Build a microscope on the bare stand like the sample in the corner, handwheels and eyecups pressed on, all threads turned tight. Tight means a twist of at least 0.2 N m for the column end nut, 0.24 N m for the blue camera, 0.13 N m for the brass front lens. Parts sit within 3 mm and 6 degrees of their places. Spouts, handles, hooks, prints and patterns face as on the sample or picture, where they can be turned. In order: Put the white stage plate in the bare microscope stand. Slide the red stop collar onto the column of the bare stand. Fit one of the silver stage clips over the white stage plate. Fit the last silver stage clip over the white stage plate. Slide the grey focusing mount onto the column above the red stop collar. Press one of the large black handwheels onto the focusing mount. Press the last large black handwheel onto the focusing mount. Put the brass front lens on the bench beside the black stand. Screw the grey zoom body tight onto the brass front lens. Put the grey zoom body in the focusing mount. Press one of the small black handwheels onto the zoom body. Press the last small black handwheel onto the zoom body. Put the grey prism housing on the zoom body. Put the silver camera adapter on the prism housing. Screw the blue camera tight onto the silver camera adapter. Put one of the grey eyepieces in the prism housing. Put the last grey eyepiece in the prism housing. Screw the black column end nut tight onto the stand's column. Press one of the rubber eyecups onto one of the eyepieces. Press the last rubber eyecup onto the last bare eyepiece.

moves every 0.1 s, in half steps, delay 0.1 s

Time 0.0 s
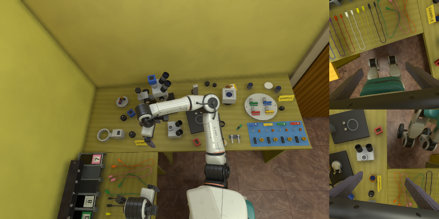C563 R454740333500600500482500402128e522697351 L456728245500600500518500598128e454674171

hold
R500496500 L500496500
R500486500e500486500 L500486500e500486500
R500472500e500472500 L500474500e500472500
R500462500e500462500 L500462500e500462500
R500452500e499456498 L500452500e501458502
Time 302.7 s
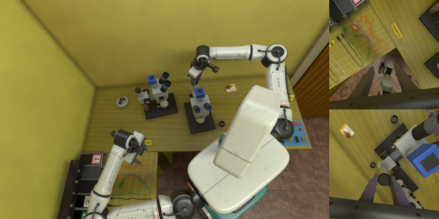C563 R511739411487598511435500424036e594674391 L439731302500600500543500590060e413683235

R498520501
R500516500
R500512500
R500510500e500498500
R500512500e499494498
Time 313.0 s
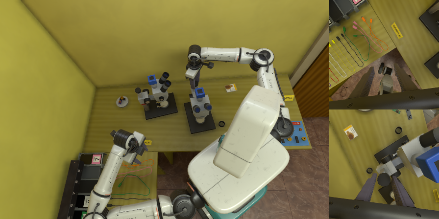C563 R511745411499600500449500414036e585681393 L439731302500600500543500590060e413683235

R500500500499500498490
R500500500500500500490
R500500500500500500490
hold
hold
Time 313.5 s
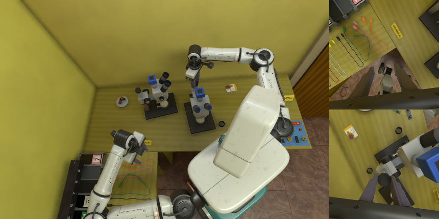C563 R511745411500600500449500414036e584681393 L439731302500600500543500590060e413683235

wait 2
R500504500500550500500
R500508500500598500500
R500510500499614498500
R500510500499616498500
R500510500500616500500e499490498
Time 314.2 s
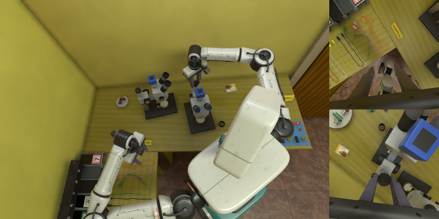C563 R511745411500600500406500466036e584680393 L439730302500600500543500590060e413683235

R500510500499616498500e498488497
R500510500499616498500e498490497
R500510500500616500500
R498510501498616501500
R498510501497616500500
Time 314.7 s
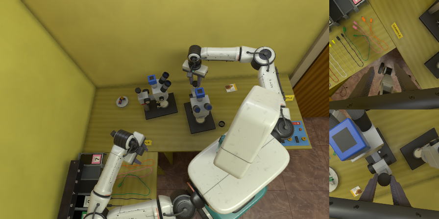C563 R511745411500600500426499568036e584677392 L439731302500600500543500590060e413683235

R498510501500616500500
R498510501498616501500e498488497
R498510501498616501500e498488497
R498510501500616500500e498490497
R498510501498616501500e498490497
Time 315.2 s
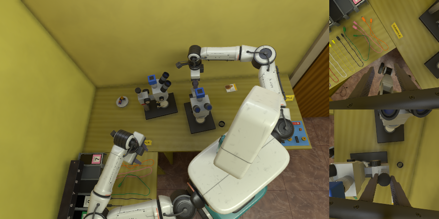C563 R511745411500600500526500597036e584674391 L439730302500600500543500590060e413683235

R498510501498616501500e498488497
R498510501498616501500
R498510501498616501500
R498510501498618501500
R498510501500618500500
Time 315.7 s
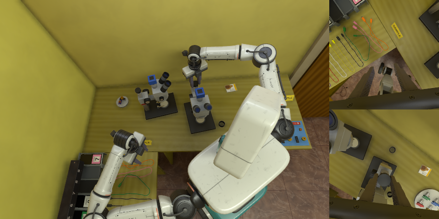C563 R511745411500600500598500521036e583670390 L439731302500600500543500590060e413683235

R498510501500616500500e497484492
R498510501498616501500e497482492
R498510501500616500500
R500508503500616500500
R498506501500616500500
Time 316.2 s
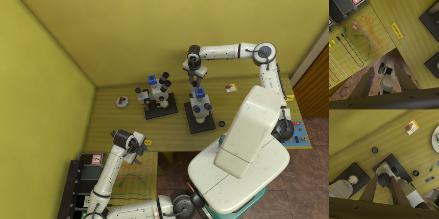C563 R511745411500600500564500423036e581665388 L439730302500600500543500590060e413683235

R500502500500608500500
R500502500500568500500
R500502500500524500500
hold
hold
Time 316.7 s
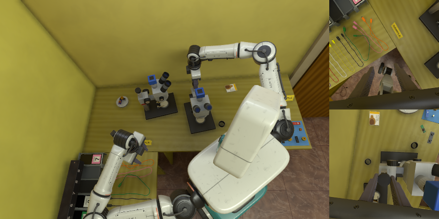C563 R511745411500600500506500400036e581663387 L439731302500600500543500590060e413683235

R500502500500500500510
hold
hold
hold
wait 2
R500498500500474500500
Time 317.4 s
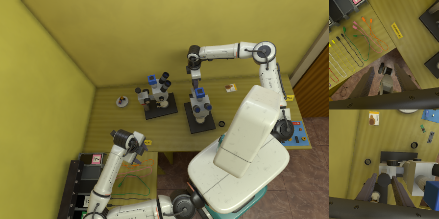C563 R511745411500600500506500400046e581663387 L439731302500600500543500590060e413683235

R500498500500428500500
R500500500500396500500
R500502503501386502500e505514506
R498500501500384500500
R499500498500384500500
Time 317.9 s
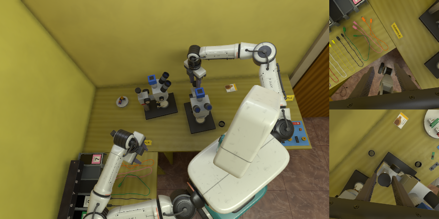C563 R511745411500600500575500434046e582667388 L439731302500600500543500590060e413683235

R500500500500386500500
R501500502500386500500
R498500501500384500500
R500500500500384500500e505510504
R500500500500386503500
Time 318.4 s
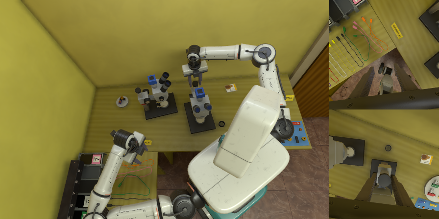C563 R511745411500600500593500537046e583672390 L439731302500600500543500590060e413683235

R500500500498386501500
R500502500500384500500
R500500500500384500500e501508502
R500500500500384500500
R500498500501384502500
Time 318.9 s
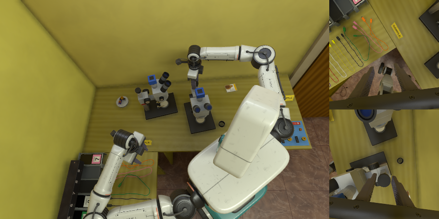C563 R511745411500600500510500600046e583675391 L439731302500600500543500590060e413683235

R500500500501384502500
R500502500500386500500
R499502498500386500500e497506502
R500500500500384500500
R500500500500384500500
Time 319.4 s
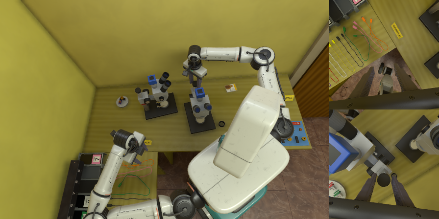C563 R511745411499600500416500554046e584678392 L439730302500600500543500590060e413683235

R500500500500384500500
R500500500500384500500
R500500500500386500500e500502500
R500500500500386500500
R500498500501384502500
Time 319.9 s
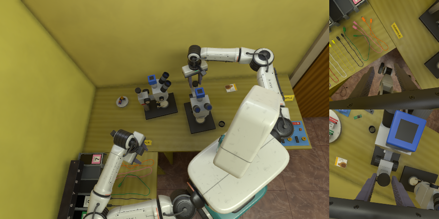C563 R511745411500600499413499450046e584680393 L439731302500600500543500590060e413683235

R500500500500410500460
R503502500502458499460
R500502500502490499460
hold
hold
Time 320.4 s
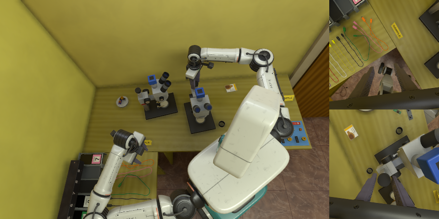C563 R511745411500600500450500414040e584682393 L439731302500600500543500590060e413683235

R500500500498500501490
R500500500500500500490
R500500500500500500490
hold
hold
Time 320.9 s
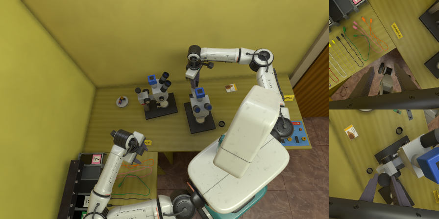C563 R511745411500600500450500414036e584682393 L439731302500600500543500590060e413683235

hold
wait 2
R500504500500548500500
R500508500500598500500
R500510500500616500500e502494499
R500510500500616500500e503490498
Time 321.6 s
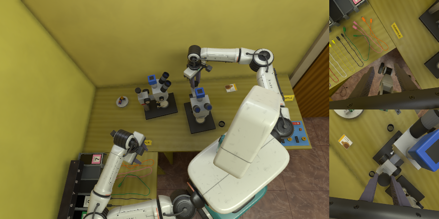C563 R511745411500600500416500446036e584681393 L439730302500600500543500590060e413683235

R500510500500616500500e503490498
R499510498500616500500
R499510498500616500500
R499510498500616500500
R497510500500616500500
